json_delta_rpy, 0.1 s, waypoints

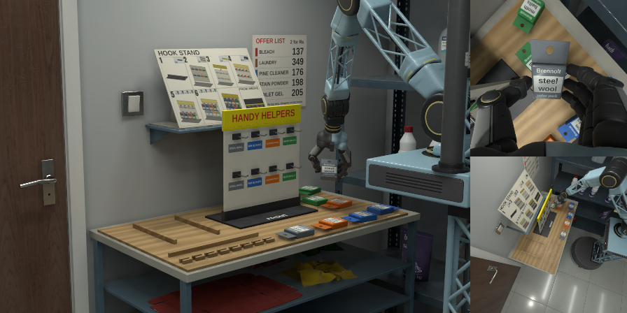R 735 -278 162, 30 -28 -91, -75 -66 -4, 60, tips 0 -43 175, 30 40 178, 0 40 178, -30 39 178. Base. Camera -947 1688 658, 74 -65 -17, -66 -75 0

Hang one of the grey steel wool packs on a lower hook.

{"arm": {"position": {"x": -36.7, "y": 75.7, "z": 12.6}, "rotation": {"roll": -7.1, "pitch": -7.8, "yaw": 4.1}, "grip": 0.29, "thumb": {"thumb_x": 0.0, "thumb_y": 2.7, "thumb_z": -0.3}, "index": {"index_x": 0.0, "index_y": -1.0, "index_z": -0.5}, "middle": {"middle_x": 0.0, "middle_y": -1.9, "middle_z": -0.3}, "ring": {"ring_x": 0.0, "ring_y": -1.0, "ring_z": -0.2}}, "base": {"forward": 0.1, "left": 0.0, "turn_left": 0.0}}
